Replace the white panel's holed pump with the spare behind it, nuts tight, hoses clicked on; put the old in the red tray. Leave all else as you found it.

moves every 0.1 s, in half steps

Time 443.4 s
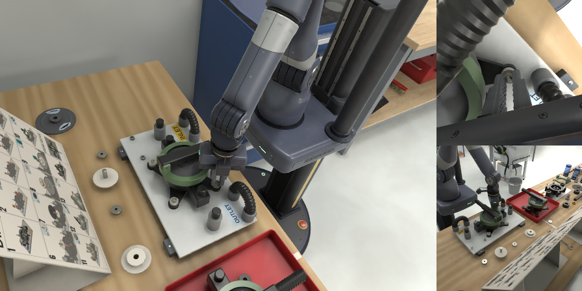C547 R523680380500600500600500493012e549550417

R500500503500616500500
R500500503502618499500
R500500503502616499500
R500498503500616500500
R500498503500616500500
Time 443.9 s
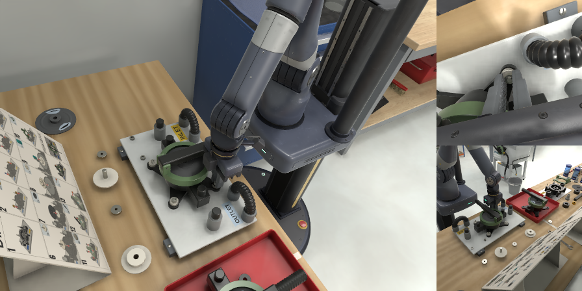C547 R523680380500600500538500408012e549550417

R500498503500618500500
R500498503500614500500
R500498503500592500500
R500498503500570500500
R500498503500550500500
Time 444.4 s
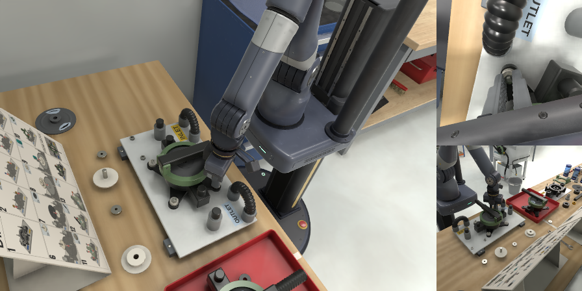C547 R523681380500600500455500411012e549550417

R500498503500538500500
R500498503500528500500
R500498503500518500500
R500498503500510500500
hold
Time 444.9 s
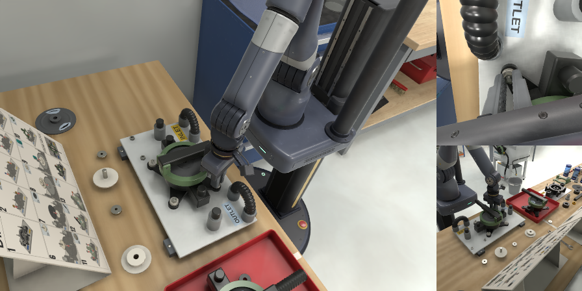C547 R523681380500600500439500421012e549550417

hold
R500498503500512500500
R500498503500522500500
R500498503500516500500
hold
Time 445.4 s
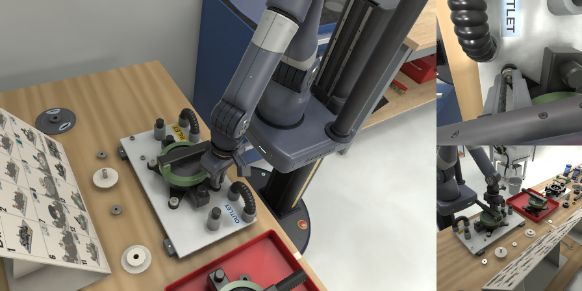C547 R523681380500600499432500427012e549550417

hold
R500498503500502500510
R500498503500502500505
hold
hold
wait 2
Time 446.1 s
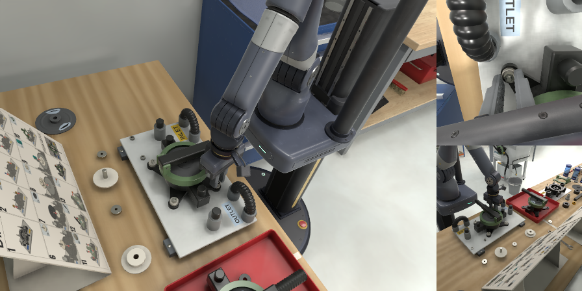C547 R523680380500600500431500428017e549550417

R500484500
R500464500
R501434502
R500414503
R497410503500494500500
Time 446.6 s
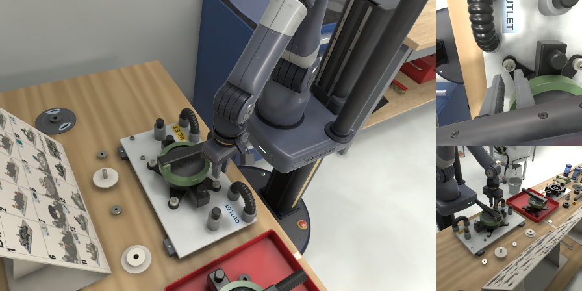C547 R523667380500600499431499428017e556545426

R491424505502486499507
R478450510502464499500
R463476514500442500500
R449492520500422500500
R444500522500410500500
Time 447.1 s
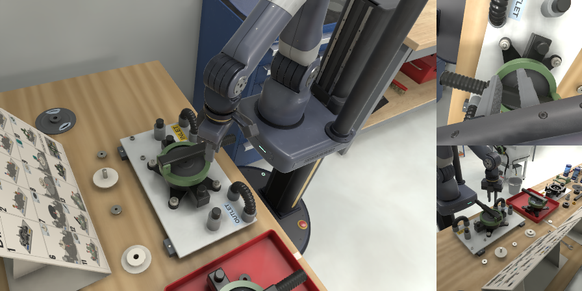C547 R517655382500600500459500409024e558543433

R442500524500406500500
R440500525498404501500
R440500525498404501500
R440500525500402500500
R440498525501404502500
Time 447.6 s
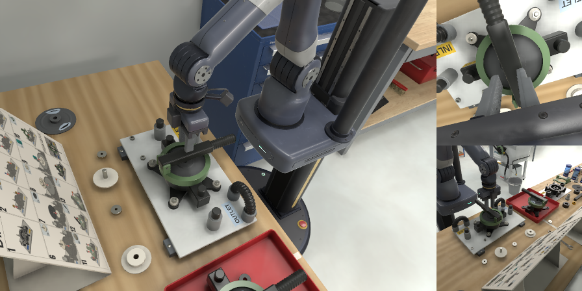C547 R499655389501600500555499416024e551545432

R440498525500404503500
R440500525498402501500
R442500524498404501500
R442500524500404503500
R440498525500402503500
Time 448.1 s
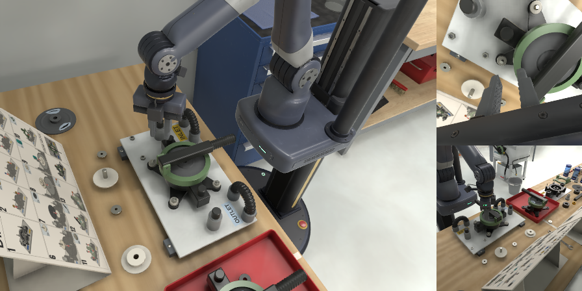C547 R483655396500600499600500492024e542547432

R445502524500410500500
R452508520500422500500
R468530515500446503500
R483556508500470503500
R493578503501488502500
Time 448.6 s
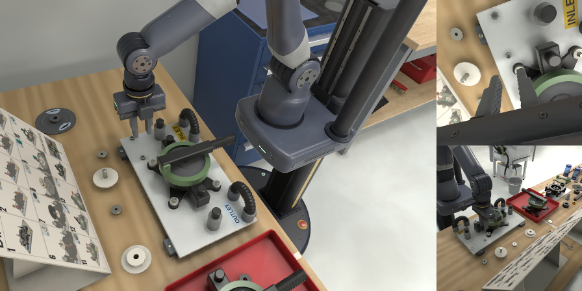C547 R472662400500600500586500550024e532552430

R498586501
R503570500
R503544500
R503520503
R501504502
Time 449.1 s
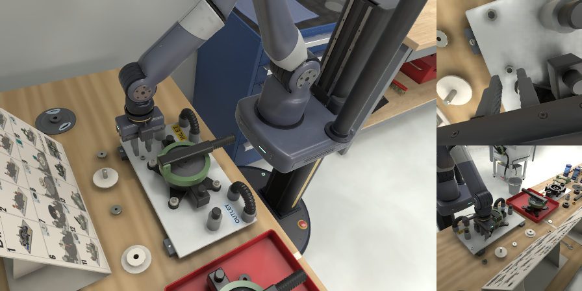C547 R472678400500600500586500551024e524558426

R501498502
hold
R501500502
R501510502
R501522502
R500526500
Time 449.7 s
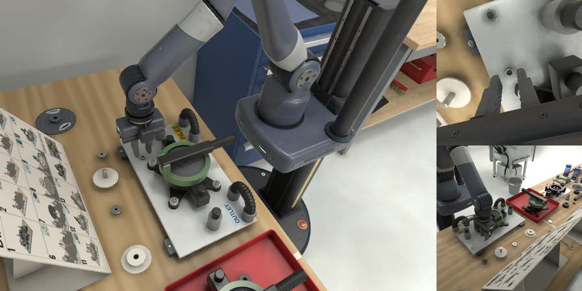C547 R472681400500600500586500551024e523559426

R500524500500502500500
R501518502
R501510502
R501504502
R501502502
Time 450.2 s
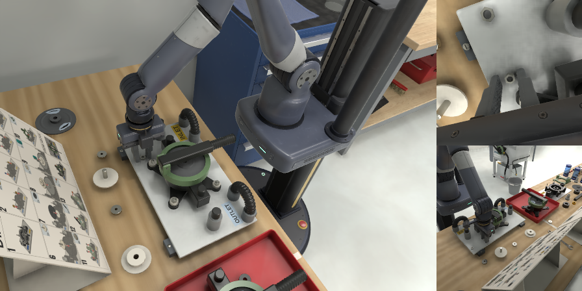C547 R472685400500600500586500551024e520561424

hold
hold
R501498502500500500485
hold
R500500500
hold
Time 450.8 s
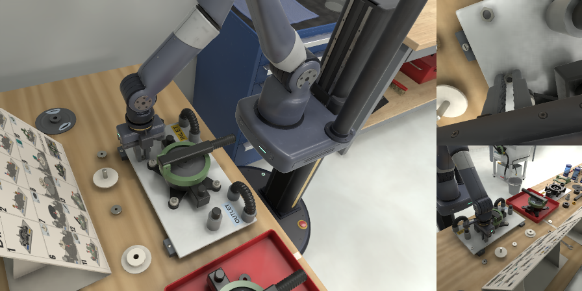C547 R472686400500600500586500551013e520562424

hold
R501500502
R501500502498500501496
hold
hold
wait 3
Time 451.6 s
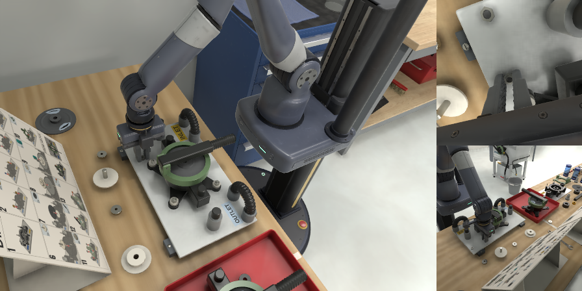C547 R472686400500600500586500551012e520561424

R501484502
R501468502500498500500
R503456500500492500500
R506456498500480500500
R511470494500454500500
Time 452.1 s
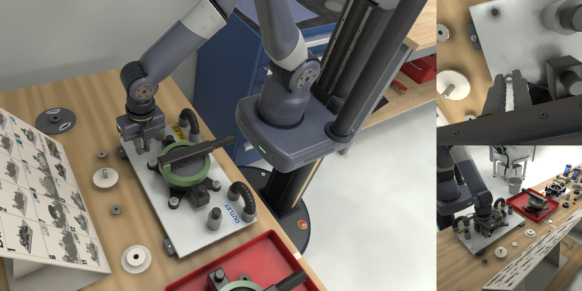C547 R472677400499600500582500557012e525557426

R517488489500428500500
R520498487500412500500
R520500487500408500500
R522500485500408500500
R520500487499414498500
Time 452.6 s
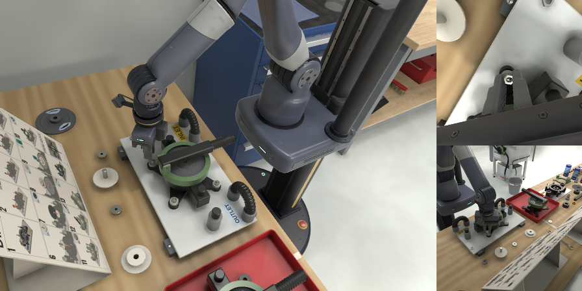C547 R478676396500600500509500600012e528556425

R515498490499436498500
R511498494498456501500
R506498498498478501500
R501500502500494500500
hold
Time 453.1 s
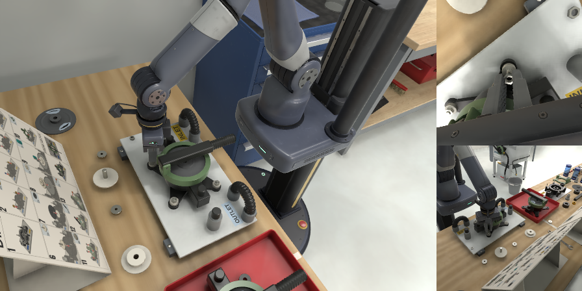C547 R479676394500600500481500598012e529555424

hold
hold
R501504502
R501508502
R501508502
R501506502
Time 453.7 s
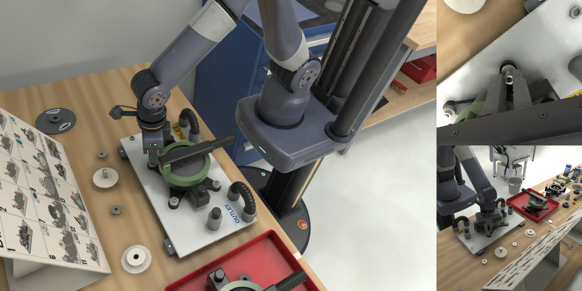C547 R479678394500600500481500598012e529556424

R501508502
R501508502
R501508502
R501506502
R500504503
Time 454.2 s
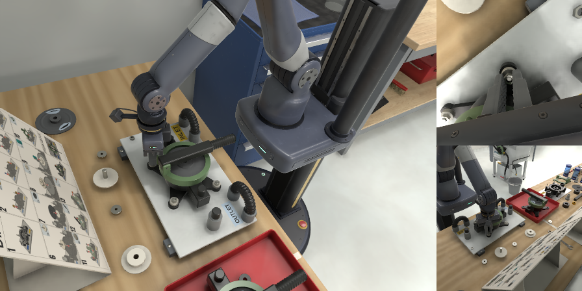C547 R479680394500600500481500598012e528557423

hold
hold
R500502503500548500500
R500502503500596500500
R500502503502614499500
R500502503502616499500
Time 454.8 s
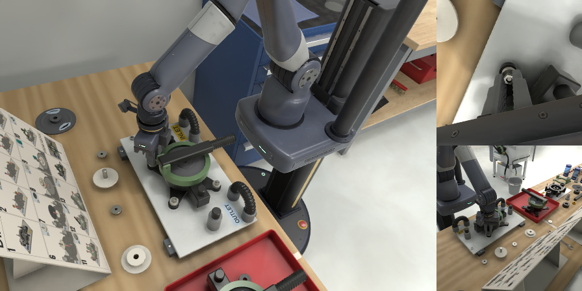C547 R479680394500600500536500593012e527557423

R500502503502618499500
R500502503500618500500
R500502503500616500500
R500502503502616499500
R500502503502616499500
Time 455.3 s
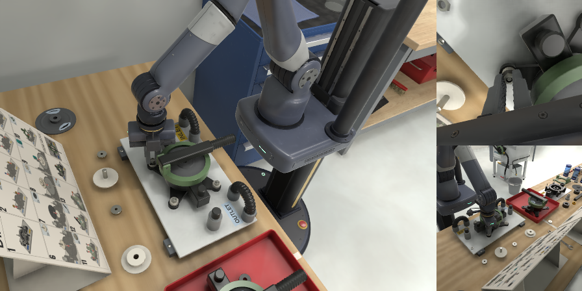C547 R479680394500600500599500511012e527557423

R501502502502618499500
R501502502500618500500
R500502503500618500500
R500500503500614500500
R500500503502618499500
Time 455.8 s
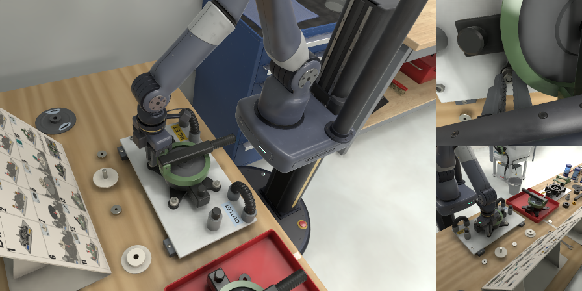C547 R479680394500600500564500423012e527557423

R500500503502616499500
R500500503500614500500
R500500503500614500500
R500500503500616500500
R501500502500616500500
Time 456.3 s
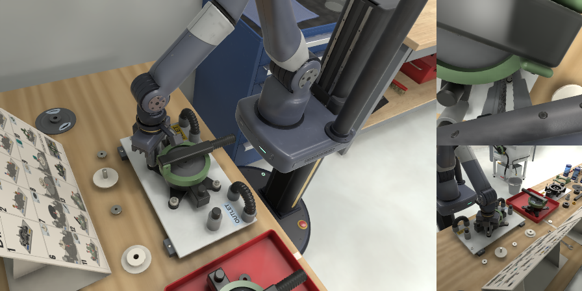C547 R479680394500600500461500408012e527557423

R501500502500616500500
R500500503500616500500
R500500503500616500500
R500500503500616500500
R500500503502606499510
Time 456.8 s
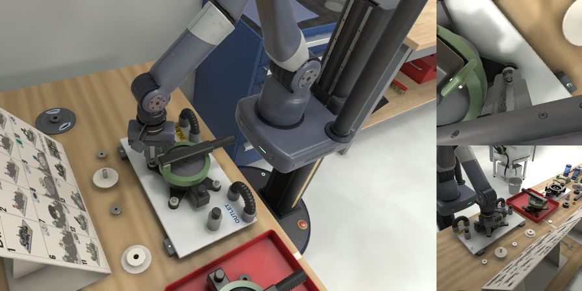C547 R479680394500600500400500503012e527557423

R500500503500568500505
hold
hold
R501498502500492500500
R501498502500452500500
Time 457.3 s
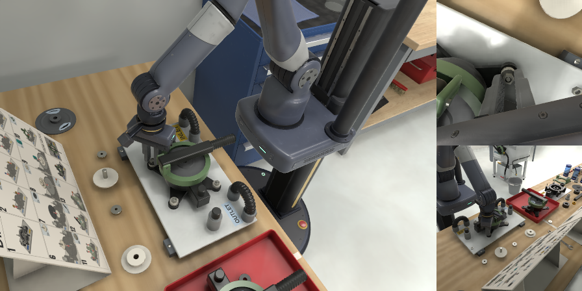C547 R479680394500600500405500531017e527557423

R500500500500408500500
R500500500500388500500
R501500502500384500500
R501498502498386501500
R501498502498386501500
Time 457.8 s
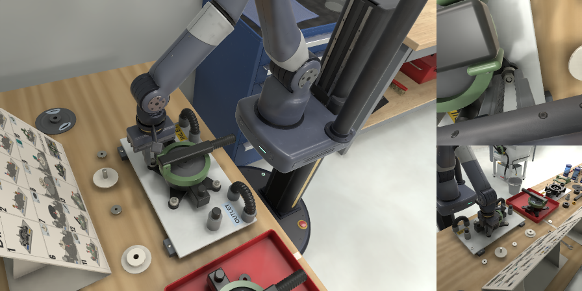C547 R479680394500600500422500437017e527557423

R501498502498384501500
R501500502500382500500
R501500502500386500500
R501498502500386500500
R501498502498386501500
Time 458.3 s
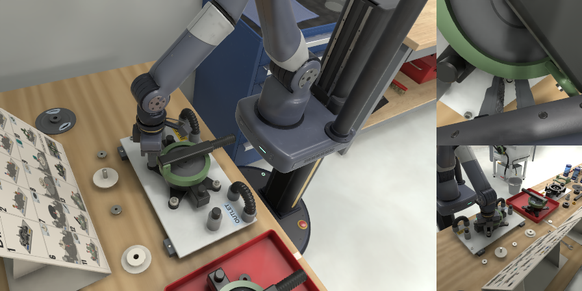C547 R479680394500600500519500402017e527557423

R501498502498384501500
R501500502500386500500
R501500502500384500500
R500498500500386500500
R500498503498386501500
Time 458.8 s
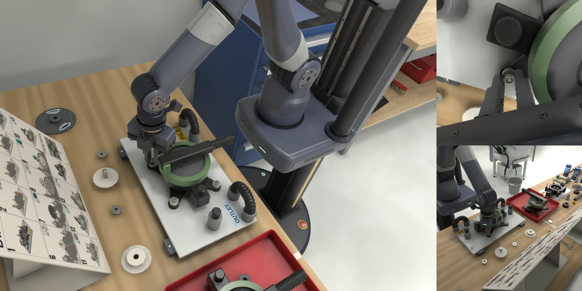C547 R479680394500600500593500462017e527557423

R501500502498384501500
R501498502498384501500
R500498500500386500500
R500498503501386502500
R501500502498384501500
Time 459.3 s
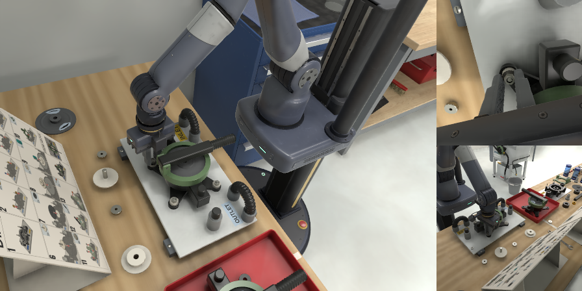C547 R479680394500600500569500572017e527557423

R501500502498384501500
R501500502498384501500
R501498502500394500491
R501498502500432500500
R501498502500476500500
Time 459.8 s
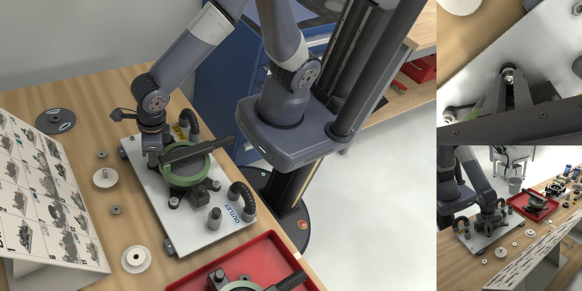C547 R479680394500600500485500599014e527557423

hold
R501498502500508500500
R501498502500550500496
R501498502500592500500
R501498502500610500500
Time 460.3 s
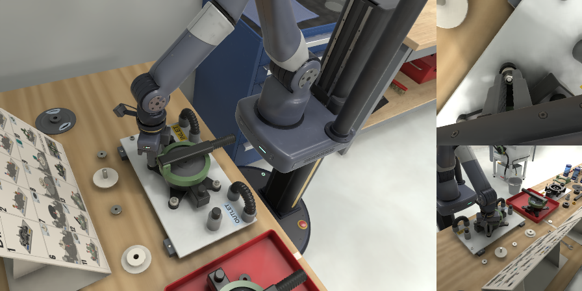C547 R479680394500600500516500599012e527557423

R501498502500614500500
R501500502500616500500
R501500502502616499500
R501500502502618499500
R501500502500616500500
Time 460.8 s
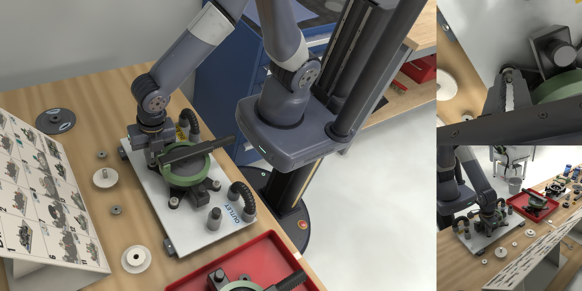C547 R479680394500600500595500531012e527557423

R501500502500616500500
R501500502499614498500
R500500503499616498500
R500500503502614499500
R500500503502616499500
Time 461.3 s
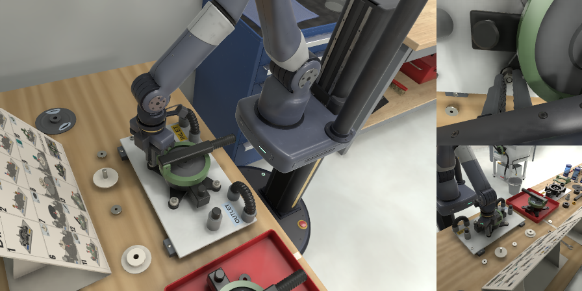C547 R479680394500600500578500438012e527557423

R501500502500614500500
R500498503500614500500
R500498503500614500500
R500498503500616500500
R500498503500616500500
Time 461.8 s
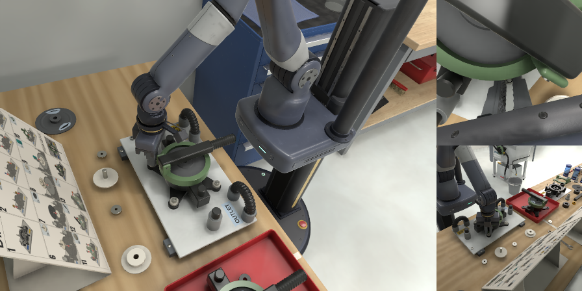C547 R479680394500600500481500402012e527557423

R500498503502614499500
R500498503502614499500
R500498503500614500500
R500500503500616500500
R500500503500614500500
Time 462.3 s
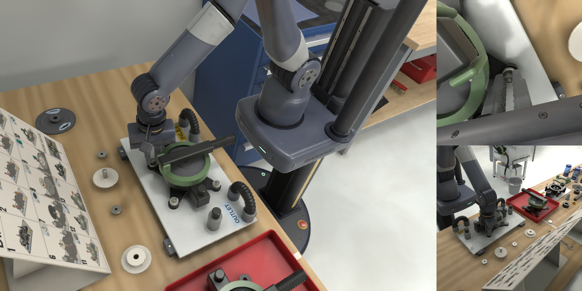C547 R479680394500600499402500482012e527557423

R500498503503608500510
R500498503503566500505
R500498503500522500500
R501500502
hold
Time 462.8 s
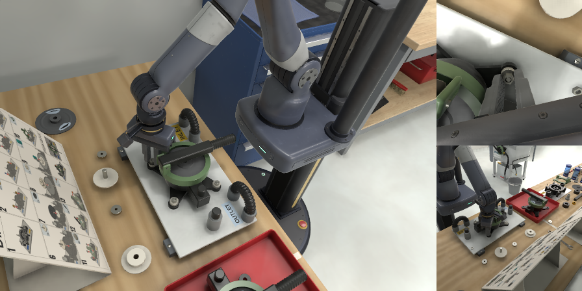C547 R479680394500600500405500533017e527557423

hold
hold
R501498502500452500500
R501498502498404501500
R500498500498386501500
R501498502500386500500
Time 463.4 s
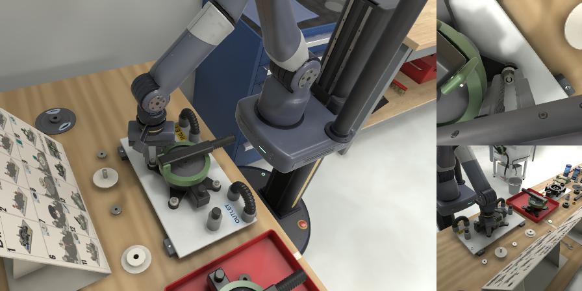C547 R479680394500600500403500477017e527557423

R501498502500382500500
R501500502498384501500
R501500502498384501500
R501498502500384500500
R501498502500384500500
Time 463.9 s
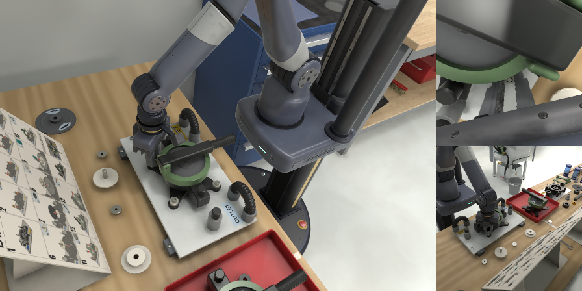C547 R479680394500600500467500406017e527557423

R500500500500386500500
R501500502498384501500
R501498502498386501500
R500498503500386500500
R501498502500386500500
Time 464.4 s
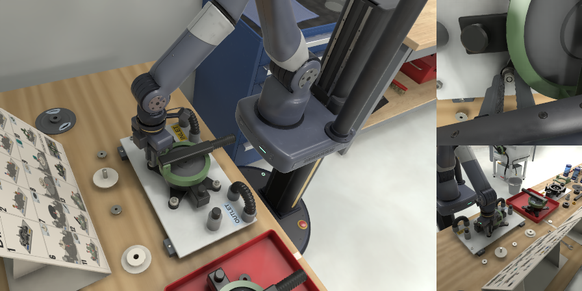C547 R479680394500600500576500435017e527557423

R501498502498386501500
R501498502498386501500
R501500502500384500500
R501500502501386502500
R501498502498384501500
